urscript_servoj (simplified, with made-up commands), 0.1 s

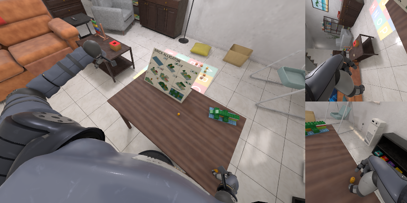R joints -52 34 -12 127 -36 -62 127, 226 -328 41, 35 15 -93, 39 -92 0, 25, tips 15 19 125, 15 74 125, 6 44 74, -10 40 66, -21 39 60. L joints 21 67 -16 104 25 -81 17, 513 560 301, -11 57 -82, -98 -19 0, 34, tips 15 -13 124, 15 -80 125, 6 -44 74, -10 -40 66, -21 -39 59. Torso joints 773. Base. Camera 115 26 730, 50 20 -84, 37 -93 0
right: servoj([-0.9150, 0.6013, -0.2163, 2.2157, -0.6301, -1.0787, 2.2094])
right: rq_move(190)
right: set_thumb([0.015, 0.019, 0.125])
right: set_index([0.015, 0.074, 0.125])
right: set_middle([0.006, 0.044, 0.074])
right: set_ring([-0.010, 0.040, 0.066])
right: set_little([-0.021, 0.039, 0.060])
left: servoj([0.3610, 1.1735, -0.2736, 1.8206, 0.4430, -1.4164, 0.3047])
left: rq_move(165)
left: set_thumb([0.015, -0.013, 0.124])
left: set_index([0.015, -0.080, 0.125])
left: set_middle([0.006, -0.044, 0.074])
left: set_ring([-0.010, -0.040, 0.066])
left: set_little([-0.021, -0.039, 0.059])
set_torso([0.773])
set_base([0.000, 0.000, 0.0000])

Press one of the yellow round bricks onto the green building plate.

right: servoj([-0.9016, 0.5915, -0.2227, 2.1888, -0.6362, -1.0639, 2.2122])
right: rq_move(209)
right: set_thumb([0.015, 0.025, 0.125])
right: set_index([0.015, 0.069, 0.125])
right: set_middle([0.006, 0.043, 0.074])
right: set_little([-0.021, 0.039, 0.059])
left: set_middle([0.007, -0.044, 0.074])
left: set_little([-0.022, -0.039, 0.060])
set_base([0.000, 0.000, 0.0001])
